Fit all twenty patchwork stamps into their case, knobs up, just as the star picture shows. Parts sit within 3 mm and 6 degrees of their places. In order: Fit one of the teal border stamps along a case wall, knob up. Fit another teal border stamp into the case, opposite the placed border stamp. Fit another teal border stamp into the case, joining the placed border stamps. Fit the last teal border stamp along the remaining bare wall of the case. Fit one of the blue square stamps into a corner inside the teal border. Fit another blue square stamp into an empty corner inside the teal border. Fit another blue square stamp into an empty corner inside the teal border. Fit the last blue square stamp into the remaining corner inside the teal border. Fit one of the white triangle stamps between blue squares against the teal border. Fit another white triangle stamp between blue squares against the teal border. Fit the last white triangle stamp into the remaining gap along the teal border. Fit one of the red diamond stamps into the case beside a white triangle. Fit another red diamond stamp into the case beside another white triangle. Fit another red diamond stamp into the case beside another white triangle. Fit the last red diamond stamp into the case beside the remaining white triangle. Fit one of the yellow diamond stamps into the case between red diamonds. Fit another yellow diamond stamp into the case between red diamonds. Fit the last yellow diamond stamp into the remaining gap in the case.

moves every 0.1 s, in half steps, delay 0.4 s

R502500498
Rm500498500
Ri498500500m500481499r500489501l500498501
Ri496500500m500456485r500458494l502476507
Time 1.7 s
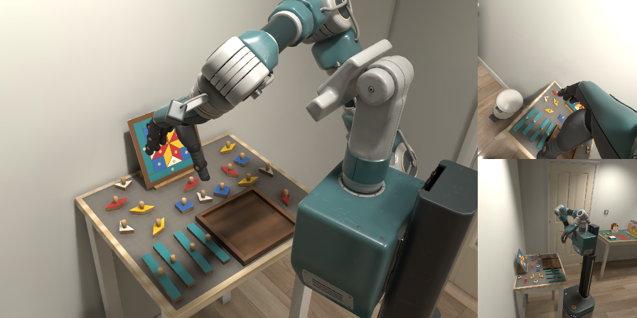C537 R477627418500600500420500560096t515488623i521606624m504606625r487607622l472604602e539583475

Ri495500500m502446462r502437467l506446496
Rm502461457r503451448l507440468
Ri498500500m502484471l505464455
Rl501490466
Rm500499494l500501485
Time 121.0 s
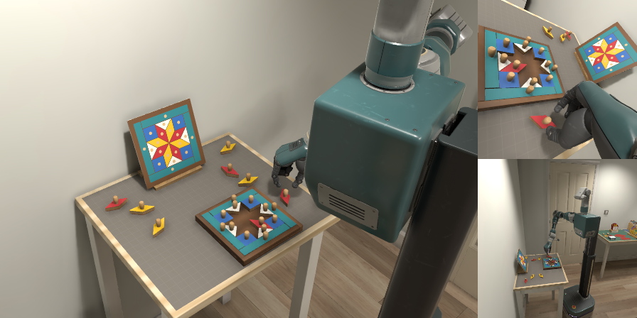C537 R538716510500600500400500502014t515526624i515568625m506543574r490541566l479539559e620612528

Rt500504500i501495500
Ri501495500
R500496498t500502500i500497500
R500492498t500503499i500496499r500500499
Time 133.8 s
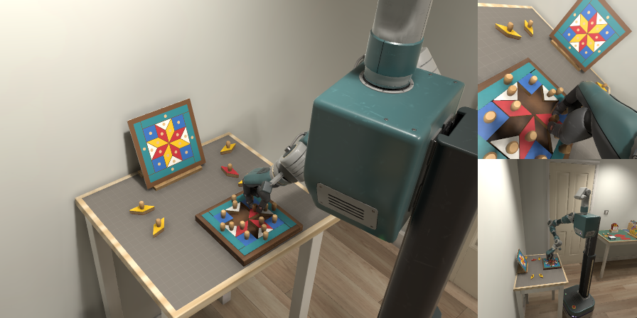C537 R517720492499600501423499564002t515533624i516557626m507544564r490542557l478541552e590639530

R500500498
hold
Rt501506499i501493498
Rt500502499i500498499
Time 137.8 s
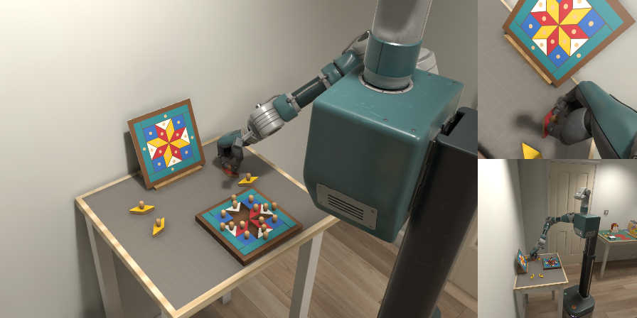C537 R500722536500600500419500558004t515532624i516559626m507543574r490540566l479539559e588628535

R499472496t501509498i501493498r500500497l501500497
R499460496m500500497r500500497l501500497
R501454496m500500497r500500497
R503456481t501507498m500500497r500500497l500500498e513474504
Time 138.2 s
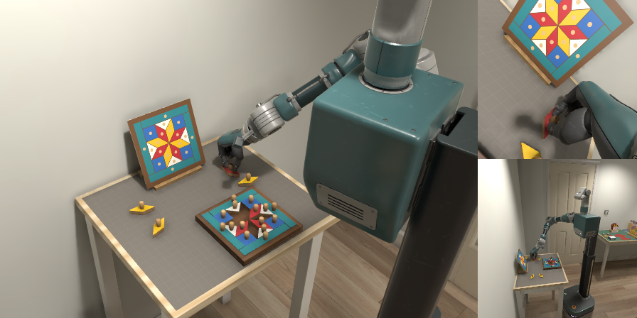C537 R500721536500600501419500559003t515532624i516557625m507543573r490540565l479539559e588628535

R504462459500498500500
R507472434500496500500m500500497r500501498l500501498
R510484416500494500500
R511494406500494500500
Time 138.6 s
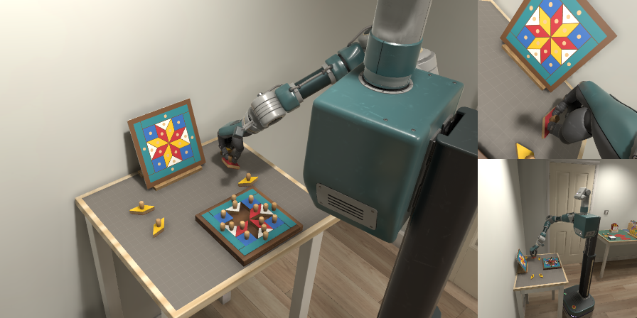C537 R500713536500600501419500559002t515533624i516558626m507543569r490540561l479539555e591624535

R509498406500494500500m500501498r500501499l500501499
R509500406500494500500
R511500406500494500500e475522497
R511502406500494500500e469524496
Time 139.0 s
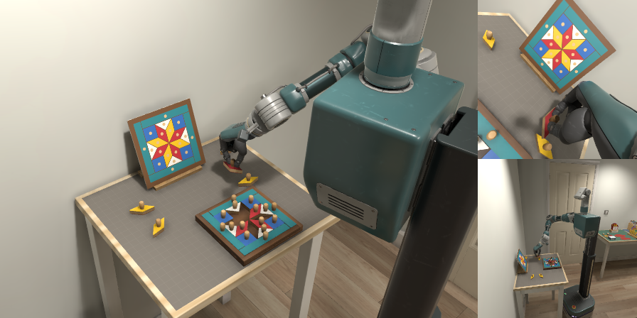C537 R502708521500600501417500556002t515533624i516557626m507544566r490541559l479540553e592623535

R509504410500494500500
R508510428500496500500
R507512449
R504508471500498500500
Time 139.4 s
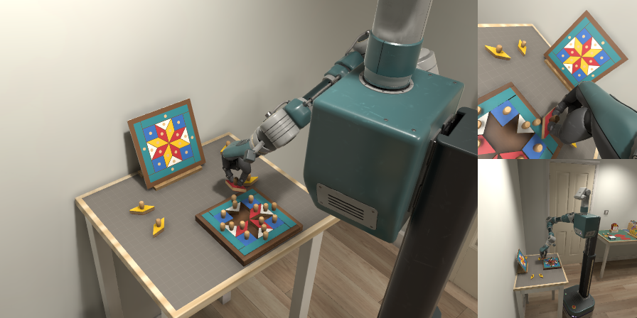C537 R504708501500600501415499552003t515533624i516557626m507545564r490541558l478541552e588628535

hold
hold
R502500498
hold
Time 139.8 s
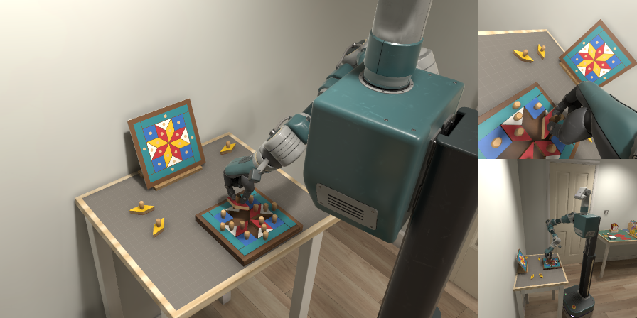C537 R505710487499600501413499550003t515533624i516557626m507545564r490541558l478541552e581635533

hold
R500512498500494500500
R498526498502488500500
R500530498
R500528498
R500524498
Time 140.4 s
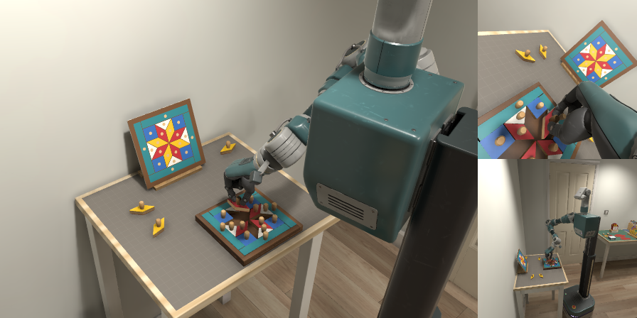C537 R505710487499600501413499550003t515533624i516557626m507545564r490541558l478541552e581635532

R499520496e496504499
R498516498
R494512503500500500500
R496508501
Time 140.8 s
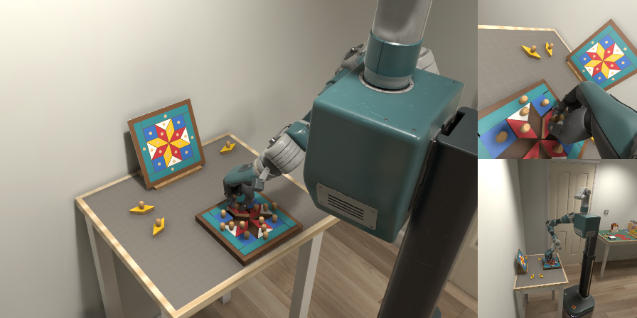C537 R505716487500600501411499545003t515533624i516557626m507545564r490541558l478541552e581637532

hold
R500500498
hold
hold
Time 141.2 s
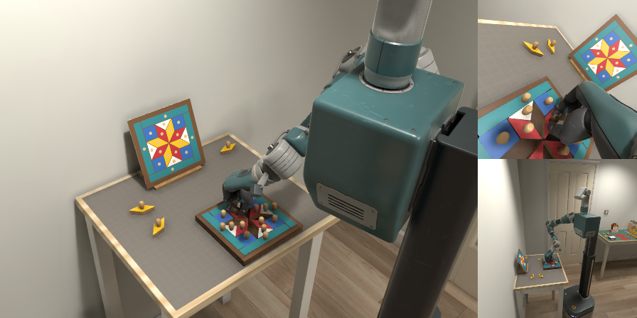C537 R505720488500600501411499545003t515533624i516557626m507545564r490541558l478541552e580639531

Rt500504499i501496499
R500502498t500501500i500501500
Rt500499500
Rt500498500i499502500
Rt500498500i499502500
Rt500497500i499503500
R501490496t500491500i499511500m500500502r500500502l500499502
R501480496t500490500i499512500m500501504r500498503l501498503
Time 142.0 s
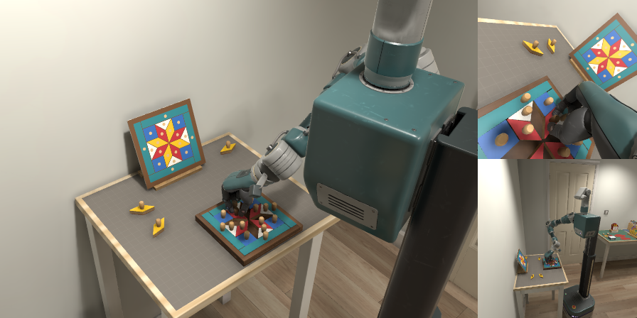C537 R504721488500600501411499545005t515532625i516559626m507545564r490541558l478541552e580639531

R500468498t500496500i500507500m499500505r500499506l501498503
R498464498t500501500i500501500m499499507l501498503
R482468499500494500500i500498500m500498504l500500502
R460478500500488500500t500502500m500499504r500500502l500500502e473480508
R432490504500482500500m500500502
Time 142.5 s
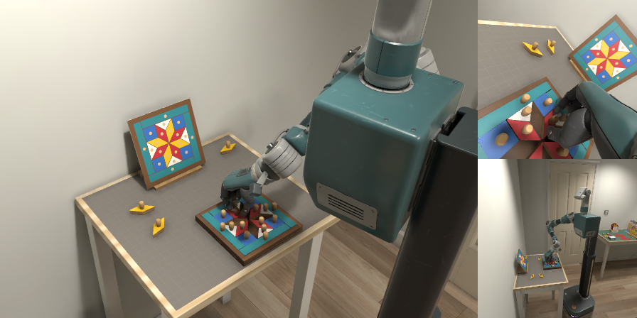C537 R504719488500600501411499545017t515524625i515568626m507545566r491541560l479540554e580638531

R412496507500478500500l500500502
R404498508500474500500r499500501
R406498507500474500500e433478498
R406498507500474500500
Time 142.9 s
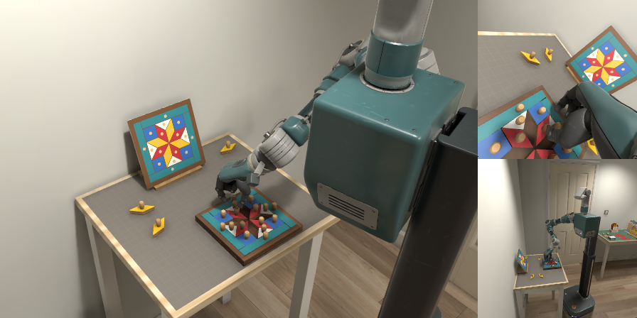C537 R500712488499600501409499541016t515525625i515569626m506543573r491540565l479539557e578635533

R406498507500474500500
R406498507500474500500
R406500507500474500500e424472481
R406504506500474500500e415470472
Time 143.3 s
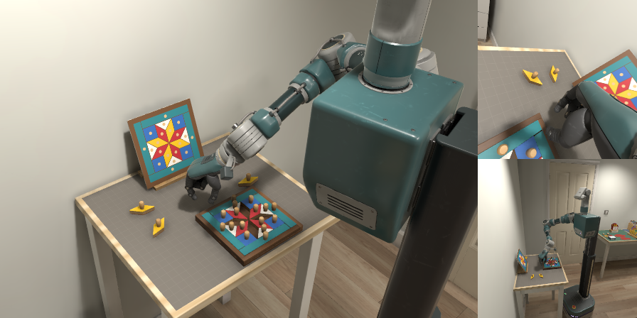C537 R480712490500600501403500524016t515525625i515569626m506543574r490540566l479539559e564631532

R408508505500476500500e414472464
R426512505500480502500e430480466
R450512503500486502500e449488471
R476506501e471494482
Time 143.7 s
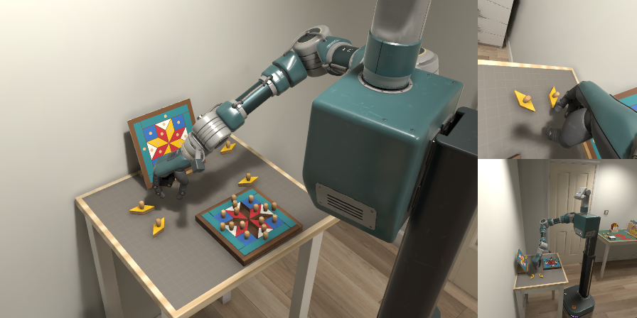C537 R462712492500600501400500507016t515525625i515569626m506543574r490540566l479539559e548626529

R494502499
hold
R502500498500500500500
hold
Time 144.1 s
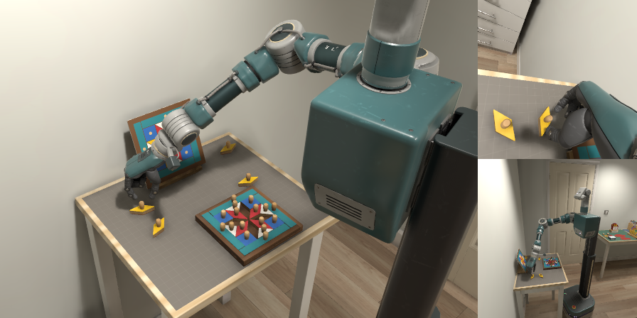C537 R444715494500600501401500490016t515525625i515569626m506543574r490540566l479539559e532622522

R501500496
R503502495t500503500i500496500
R503516495t500505500i500494500
R503532495t500505500i500493500
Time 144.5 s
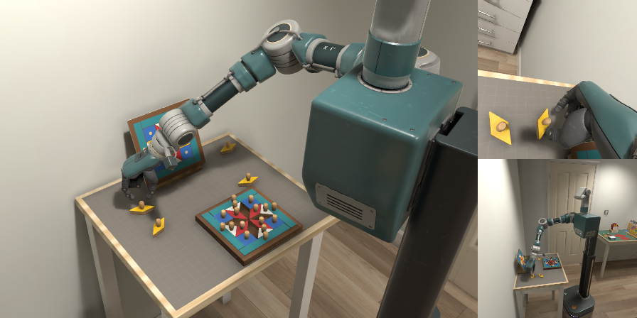C537 R442715494500600500401500488016t515525625i515569626m506543574r490540566l479539559e531621521

R501534496t500505500i501493500
R499524496t500504500i501493500
R501514496t500505500i501493500
Rt500505500i500496500
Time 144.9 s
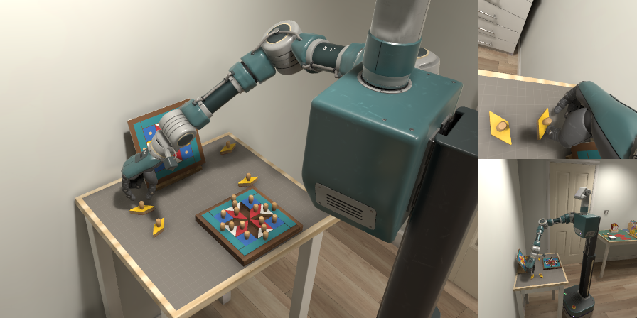C537 R442717494500600500401500488011t515528625i515565626m506543574r490540566l479539559e531622521

Rt500504499i501495498
Rt500507497i501491496m500500497r500500497l501501498
R502498498
R502492498t501510497i502490497m500500497r500500497l501500497
